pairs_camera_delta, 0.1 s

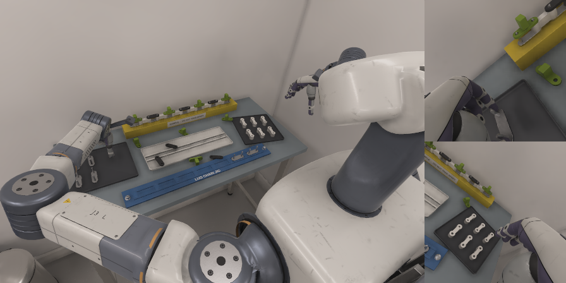R 323 -141 879, -8 74 67, -49 -61 62, 96, tips 15 -12 123, 21 106 124, 4 106 125, -13 107 122, -28 104 102. L -392 27 906, -6 75 66, 45 61 -65, 25, tips 15 -19 124, 15 -74 126, 6 -43 67, -10 -41 60, -22 -40 55. Base. Camera 712, 8 -74 -67

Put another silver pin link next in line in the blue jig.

R: position x=+0 y=+0 z=+0 | L: position x=+52 y=+0 z=-1 rotation rx=-1.2 ry=+7.8 rz=+4.7 grip=-15 thumb thumb_x=+0 thumb_y=-5 thumb_z=+0 index index_x=+1 index_y=+6 index_z=-1 middle middle_x=+0 middle_y=+0 middle_z=+0 ring ring_x=+0 ring_y=+0 ring_z=+0 little little_x=+0 little_y=+0 little_z=+0 | base forward=+0 left=+0 turn_left=+0.0
